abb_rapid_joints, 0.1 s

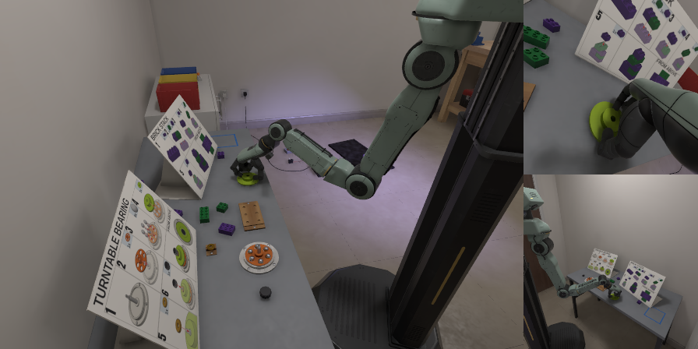R joints 17 8 106 9 -78 -14, 605 -107 12, 0 0 -100, 100 -3 0, 25, tips 22 25 129, 22 87 130, 8 52 82, -13 48 74. Torso joints 582. Base. Camera 268 847 716, 23 -79 -56, -96 -28 0
MoveAbsJ [17.0,7.6,106.1,9.4,-77.7,-14.4], vmax, fine, tool0;
g_MoveTo 25.0;
Set_thumb [21.8,25.4,129.0];
Set_index [22.4,87.1,130.3];
Set_middle [8.4,51.8,82.5];
Set_ring [-13.2,48.5,73.7];
Set_torso [582.1];
Set_base [0.0,0.0,0.0];

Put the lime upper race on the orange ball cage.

MoveAbsJ [15.6,7.5,110.4,8.4,-81.7,-12.5], vmax, fine, tool0;
g_MoveTo 10.0;
Set_thumb [22.4,31.3,127.3];
Set_index [23.4,80.1,128.3];
Set_middle [8.4,51.8,78.5];
Set_ring [-13.2,49.4,70.7];
